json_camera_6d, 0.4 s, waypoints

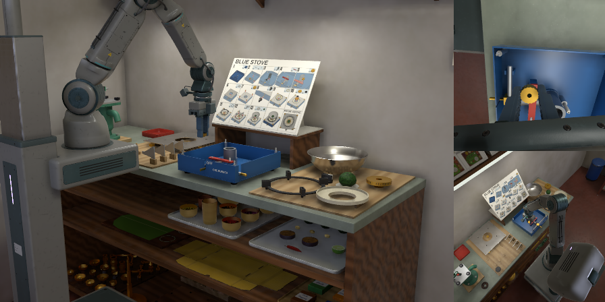R -88 -65 1835, 0 97 23, 52 -19 83, 24. Base. Camera 508, 0 -97 -23
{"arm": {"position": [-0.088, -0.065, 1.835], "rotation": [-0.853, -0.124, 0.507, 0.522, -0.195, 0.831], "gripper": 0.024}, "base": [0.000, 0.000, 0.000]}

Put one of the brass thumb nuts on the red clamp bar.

{"arm": {"position": [-0.005, -0.027, 1.787], "rotation": [-0.771, -0.149, 0.619, 0.636, -0.174, 0.752], "gripper": 0.000}, "base": [0.000, 0.000, 0.000]}
